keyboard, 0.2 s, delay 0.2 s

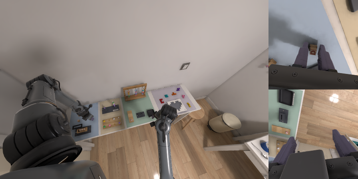R 180 664 175, 0 100 0, 66 0 -75, 94. L -447 938 288, 0 100 0, 90 0 -44, 27. Base. Camera 964, 0 82 57, 100 0 0

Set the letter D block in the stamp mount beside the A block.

L> x27
